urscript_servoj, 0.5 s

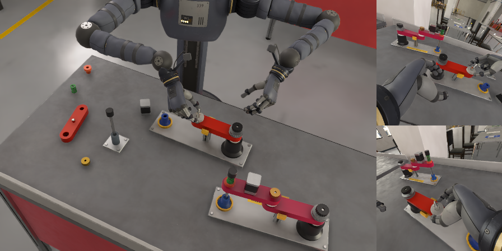R joints 86 30 -87 102 49 -48 107, 600 52 132, 6 70 -71, 100 -9 0, 28, tips 15 16 124, 15 75 126, 6 44 67, -10 41 59, -21 40 53. L joints 76 80 -78 119 82 -31 70, 530 226 143, 13 -76 -64, -99 -17 0, 56, tips 15 -11 124, 24 -82 126, 6 -82 125, -10 -40 66, -22 -40 59. Torso joints 592. Base. Camera 1448 40 1077, -64 -1 -77, -8 100 5
servoj([1.5059, 0.5268, -1.5255, 1.7764, 0.8549, -0.8352, 1.8715]) # right
rq_move(181) # right
set_thumb([0.015, 0.016, 0.124]) # right
set_index([0.015, 0.075, 0.126]) # right
set_middle([0.006, 0.044, 0.067]) # right
set_ring([-0.010, 0.041, 0.059]) # right
set_little([-0.021, 0.040, 0.053]) # right
servoj([1.3318, 1.3920, -1.3591, 2.0812, 1.4253, -0.5381, 1.2201]) # left
rq_move(105) # left
set_thumb([0.015, -0.011, 0.124]) # left
set_index([0.024, -0.082, 0.126]) # left
set_middle([0.006, -0.082, 0.125]) # left
set_ring([-0.010, -0.040, 0.066]) # left
set_little([-0.022, -0.040, 0.059]) # left
set_torso([0.592])
set_base([0.000, 0.000, 0.0000])

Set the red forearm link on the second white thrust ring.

servoj([1.5674, 0.5683, -1.4873, 1.7979, 0.9664, -0.8704, 1.8077]) # right
rq_move(66) # right
set_thumb([0.015, -0.012, 0.123]) # right
set_index([0.015, 0.106, 0.124]) # right
set_middle([0.006, 0.044, 0.074]) # right
set_ring([-0.010, 0.040, 0.064]) # right
set_little([-0.021, 0.039, 0.058]) # right
rq_move(107) # left
set_thumb([0.016, -0.011, 0.124]) # left
